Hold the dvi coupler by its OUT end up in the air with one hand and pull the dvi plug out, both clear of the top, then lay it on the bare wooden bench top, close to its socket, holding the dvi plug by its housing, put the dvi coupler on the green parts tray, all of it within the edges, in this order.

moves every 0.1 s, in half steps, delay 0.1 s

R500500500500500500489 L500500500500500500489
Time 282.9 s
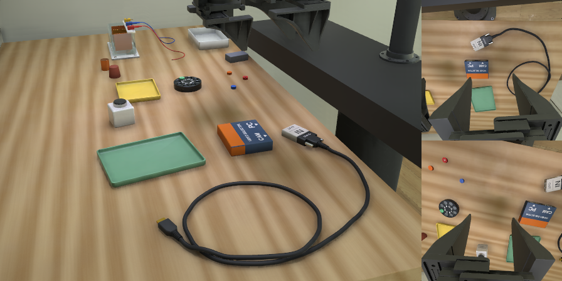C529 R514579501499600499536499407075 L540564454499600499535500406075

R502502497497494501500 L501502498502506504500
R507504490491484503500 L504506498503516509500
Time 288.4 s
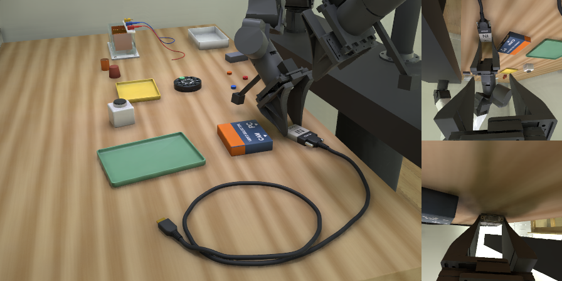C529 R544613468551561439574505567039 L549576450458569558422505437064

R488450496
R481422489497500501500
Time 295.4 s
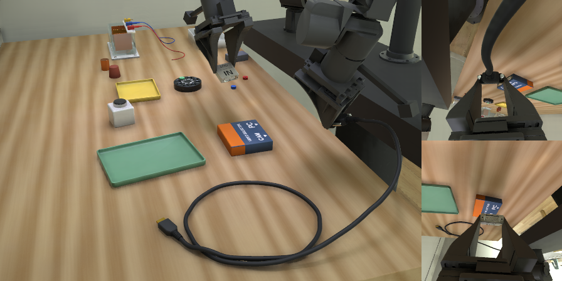C529 R507587485525586455588498547039 L554600449476585546431518430039

L484526533513528524500
L484526533513528524500
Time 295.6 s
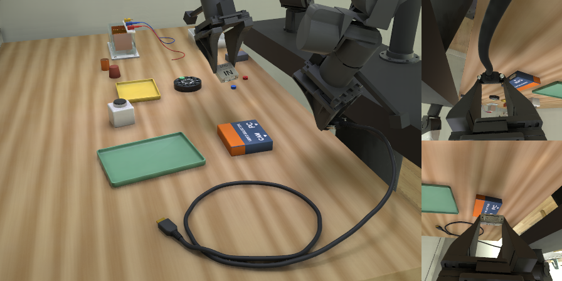C529 R507587485525586455588498547039 L552602452474581552424515437039

L484526533513528524500
L484526533513526524500
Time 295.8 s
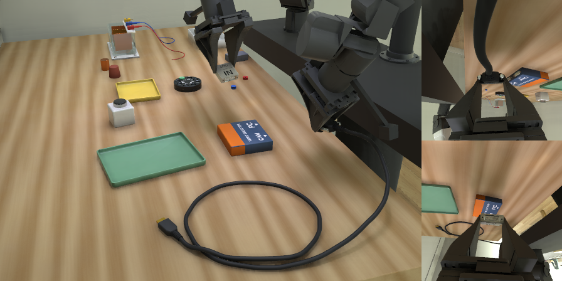C529 R507587485525586455588498547039 L550605455472577557418511445039

L487524530512524521500
L489522526511522520500
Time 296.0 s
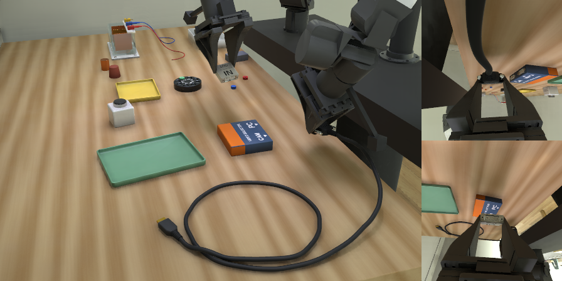C529 R507587485525586455588498547039 L549607458472573563413507452039

L490526522510520517500
L496532517
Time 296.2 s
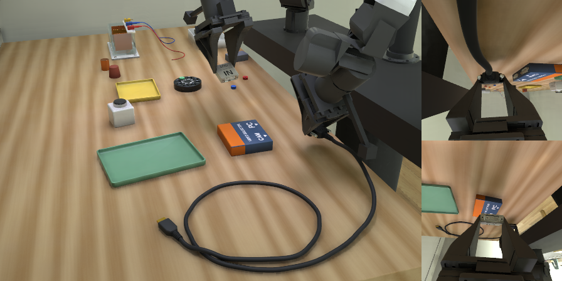C529 R507587485525586455588498547039 L548610460472569567409503458039

L500536510504508505500
L503530507
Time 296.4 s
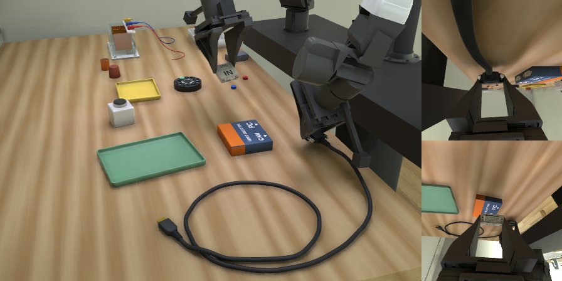C529 R507587485525586455588498547039 L548613461472567569408502461039

L501522506502504501521
L499512504
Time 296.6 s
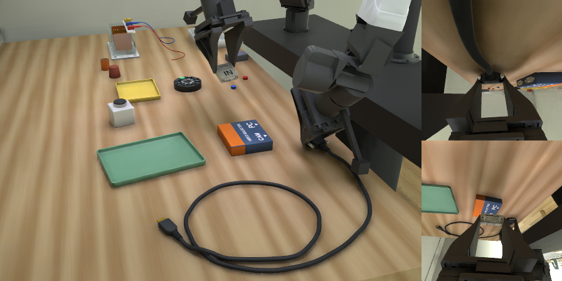C529 R507587485525586455588498547039 L548616461473567569408503461040

hold
R500500500500500500500 L492502497498500503500
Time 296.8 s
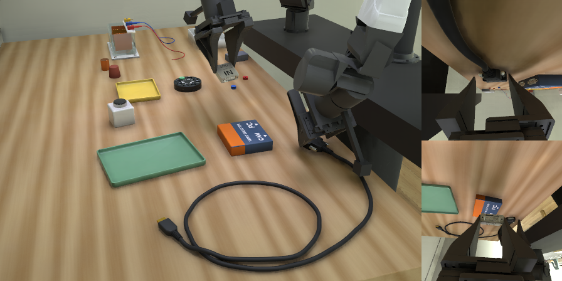C529 R507587485525586455588498547039 L549616462474567570408505461060

hold
L492502497498500503491
hold
L494502498
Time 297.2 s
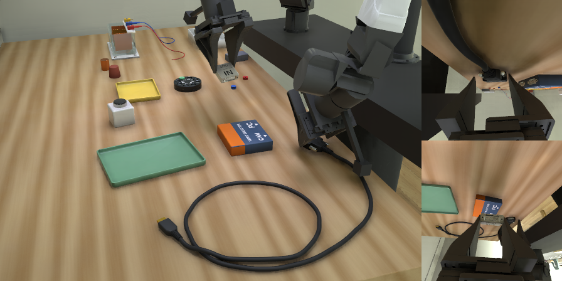C529 R507587485525586455588498547039 L549616462474567570408505461056

R498500499 L494500498498500503509
R489498488496504499500 L495484497
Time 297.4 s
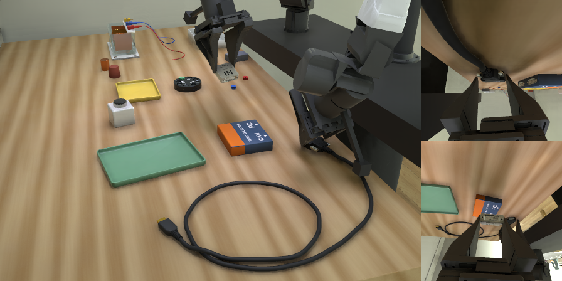C529 R507587485525586455588498547039 L549616462474567570408504461051

R477492474491510499500 L497464498
R463488455485516497500 L497440493
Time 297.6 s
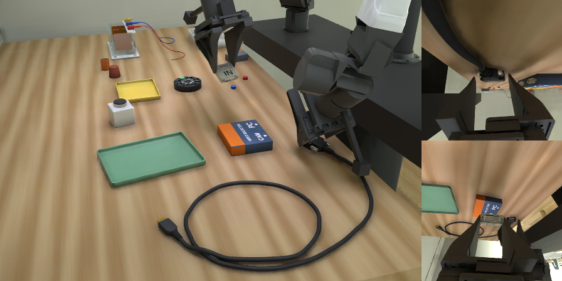C529 R506587484525586455589499546039 L549615462474567570408504461060

R451486444481520496500 L496426488
R442492436477524494500 L503418475
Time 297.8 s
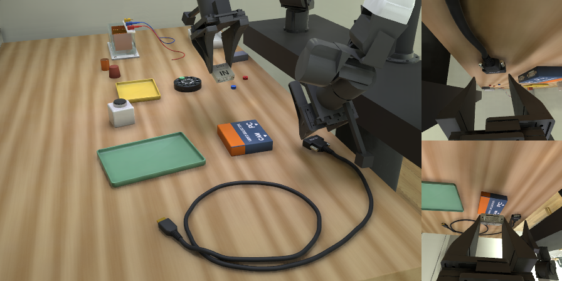C529 R503586481523584450591500542039 L549610461474567570408504461060

R440500432476528493500 L509418462
R442512433475528495500 L513422460
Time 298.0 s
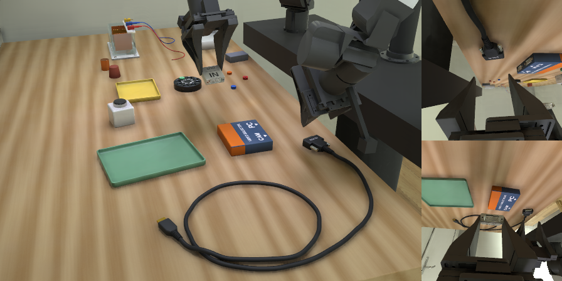C529 R498584475520580443594501534039 L550603459473567569408503461060

R446522438476526496500 L512426465
R451530444479524495500 L510434471
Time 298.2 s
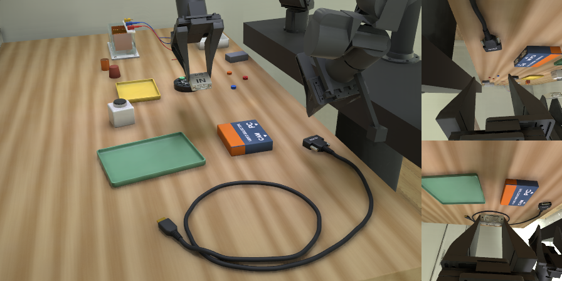C529 R492586469515574435597502525039 L551595455473568569408503461060

R456534448479522495500 L508442471
R462532457482518495500 L506450477
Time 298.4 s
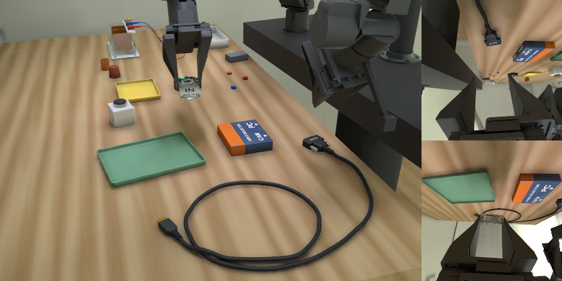C529 R488589464510570429599503516039 L553589452474568569408504461060

R466528464483516496500 L504458481
R473528472488512496500 L501470488
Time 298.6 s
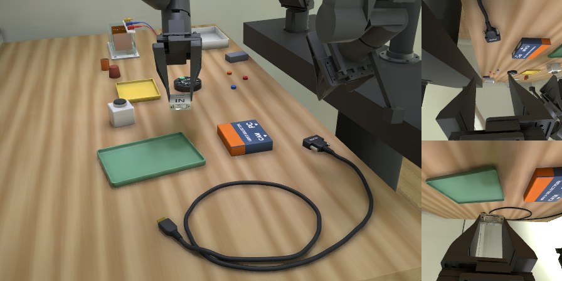C529 R484591459506565424600502509039 L554585449474568569408504461060

R477524477489510498500
R484518484
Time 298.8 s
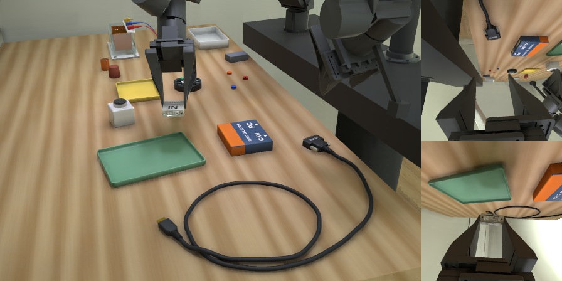C529 R481593457503561421600502505039 L554583448474568569408504461060

R490510490497504498500
hold
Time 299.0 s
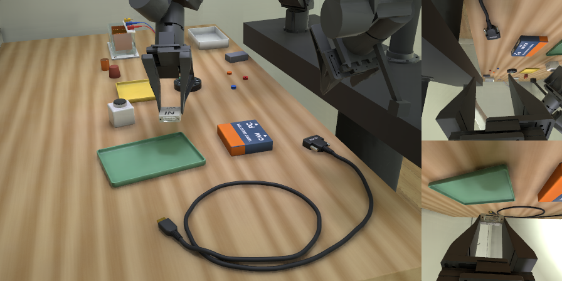C529 R480595455502560420600501503039 L554582448474568569408504461060

hold
R488518482499500504500
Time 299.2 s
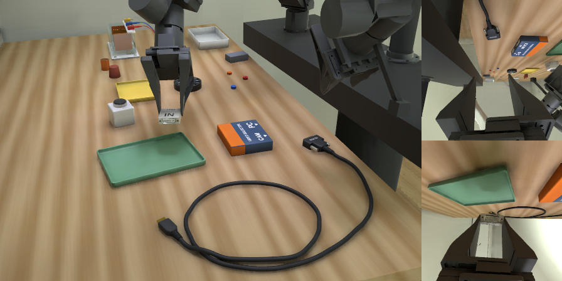C529 R480596455502560420600500502039 L554582448474568569408504461060

R482538470501498506500
R478556468
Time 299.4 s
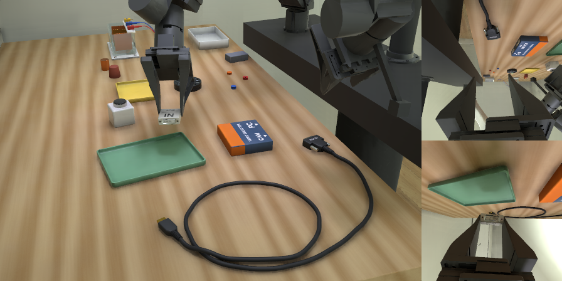C529 R480597454502560420600501503039 L554582448474568569408504461060

R486562471502498504500
R495560479503498502500
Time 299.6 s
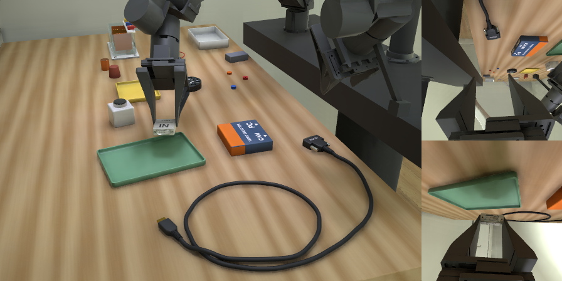C529 R478602452501561421600502503039 L554582448474568569408504461060

R499552487503498502500
R500540493
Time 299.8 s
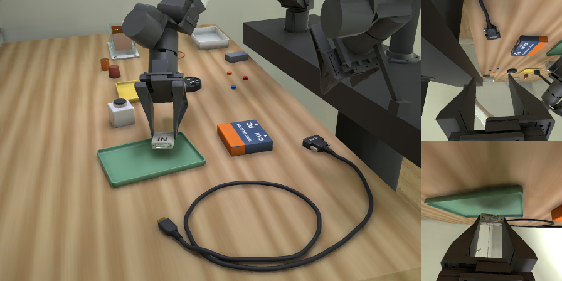C529 R477608450501562422600502503039 L554582448474568569408504461060

R499530494501500503517
R497518493499500502500
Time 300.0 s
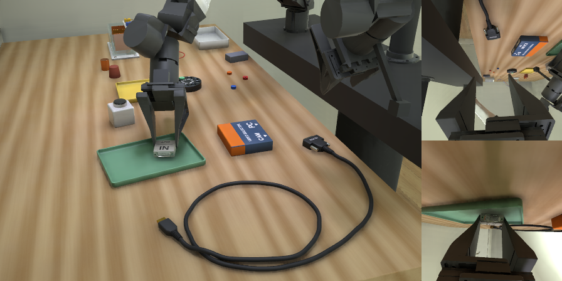C529 R478612450502563422600502504039 L554582448474568569408504461060

R499518497
hold
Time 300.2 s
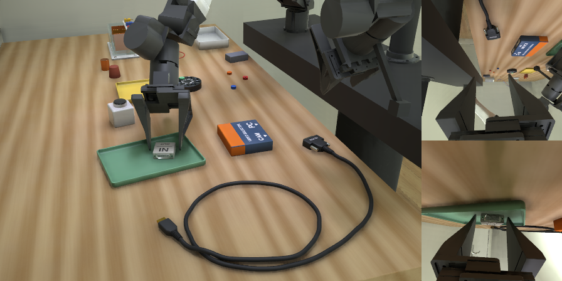C529 R477612449501562422600503503056 L554582448474568569408504461060

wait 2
R502498501
R501476503
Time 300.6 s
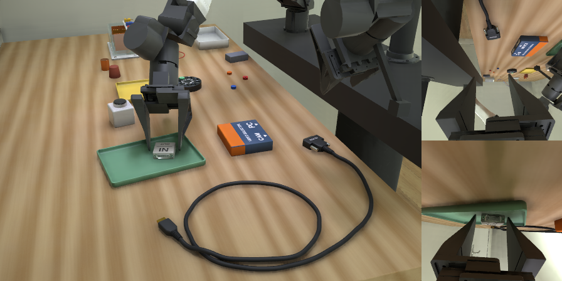C529 R477612449501562421600503503056 L554582448474568569408504461060

R501450506
R500420507500500500519
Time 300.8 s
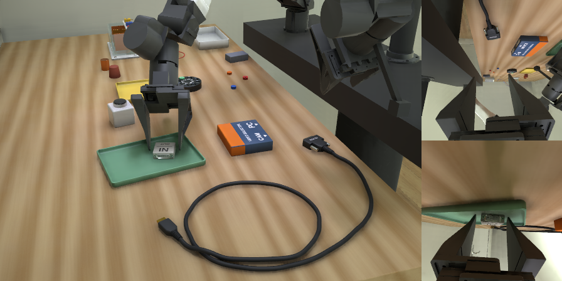C529 R477612450501563422600502503056 L554582448474568569408504461060

R493394517
R487384533
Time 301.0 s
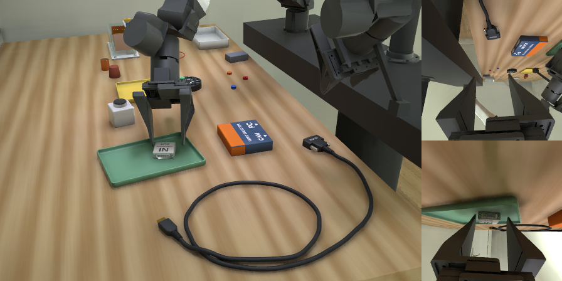C529 R478609452503565424600500503060 L554582448474568569408504461060

R489396548
R495420557
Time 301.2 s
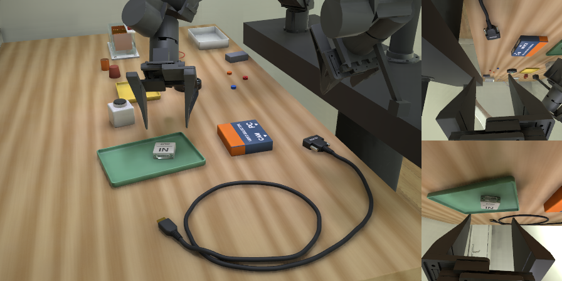C529 R477598454502564423600501503075 L554582448474568569408504461060

R500444556
R504458551
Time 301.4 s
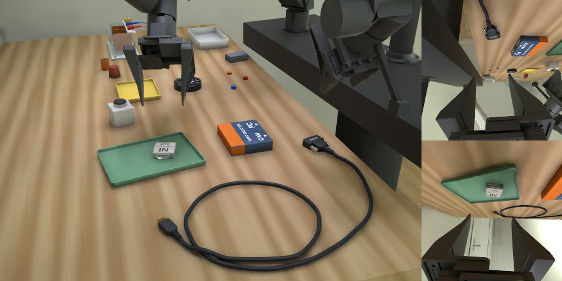C529 R476590459500562422600503503075 L554582448474568569408504461060

R504462544
R502464536500498500500
